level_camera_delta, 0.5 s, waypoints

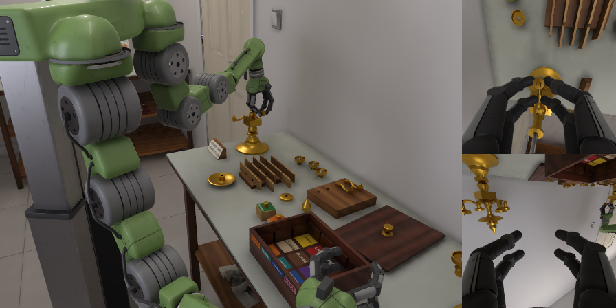R 209 491 561, 62 0 78, -78 0 62, 54, tips 18 -35 146, 18 35 147, -18 35 147, -18 -34 147. L 110 520 1540, 12 99 6, -89 14 -43, 12, tips 18 14 146, 18 -14 146, -18 -9 146, -18 10 146. Base. Camera 1495, -1 42 91, 100 2 0

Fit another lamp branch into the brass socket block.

R500500500500500500501t500500500i500500500m500501500r500500500 L499503505498502503488t500483492i500524488m500523487r500475486 B500500500
